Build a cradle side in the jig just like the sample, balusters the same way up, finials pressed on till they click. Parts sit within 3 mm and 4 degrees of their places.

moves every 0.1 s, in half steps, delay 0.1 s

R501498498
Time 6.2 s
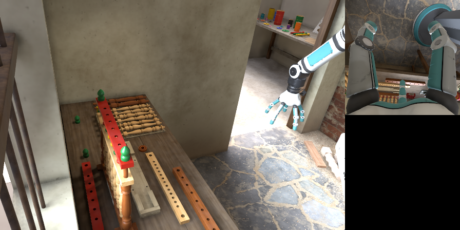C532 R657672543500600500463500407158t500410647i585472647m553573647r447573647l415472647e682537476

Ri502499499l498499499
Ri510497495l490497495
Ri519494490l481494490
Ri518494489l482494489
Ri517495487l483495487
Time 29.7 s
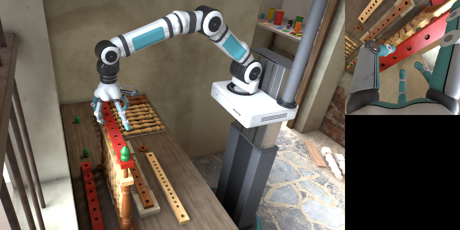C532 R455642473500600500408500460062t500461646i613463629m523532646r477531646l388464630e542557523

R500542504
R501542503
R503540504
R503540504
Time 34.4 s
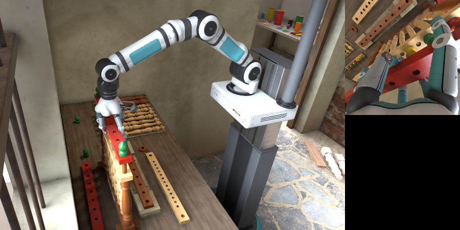C532 R455656473500600500408500461001t500495641i591468644m506508643r494508644l407467642e539560522

R548444492501490498500
R570448485501484498500t500509493
R581452479500484500500
R587460476500486500500
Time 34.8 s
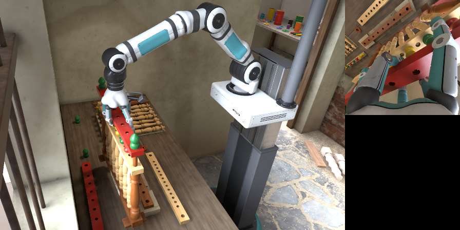C532 R463646471500600500411500455001t500495641i590468644m506509643r494508644l407467642e547553523

R588464474499488497500
R586468473499490497500t500511492m492488491r510487490l501503502
R585472472500494500500m491487491
R588476469500496500500l503503502
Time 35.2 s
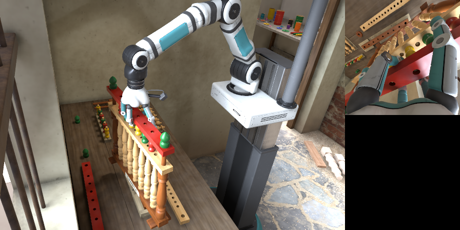C532 R482640464501600500416500446001t500495641i590468644m506508643r494508644l407467642e558544524

R589480468501496498500m491487490l505504503
R587482467
R587486467500498500500
R585488466500500500500
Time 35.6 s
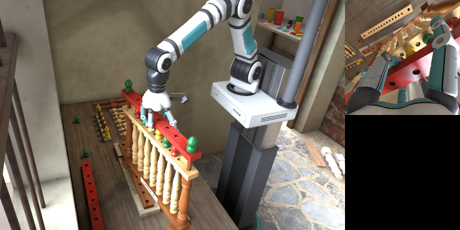C532 R501639457500600500417500444001t500495641i590468644m506508643r494508644l408467643e568539525

R586490464
R586492464500502500500
R586494464500504500500
R586496464
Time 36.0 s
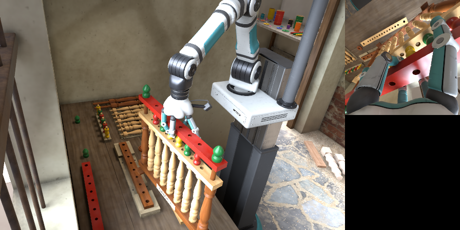C532 R519639448500600500417500445001t500495641i590468644m506508643r494508644l408468643e576537524

R585498463499504497500
R583500462498506499500
R584500461500508500500
R584500461500508500500
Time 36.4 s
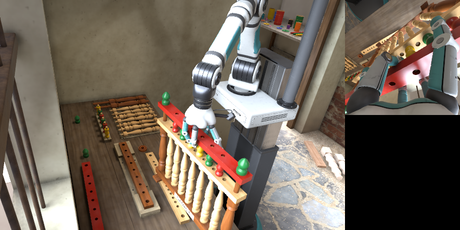C532 R537642439500600500415500448001t500495641i590468644m506508643r494508644l408468643e581536522

R583502462500508500500
R583504462498508499500
R584504461498508499500
R584504461500508500500
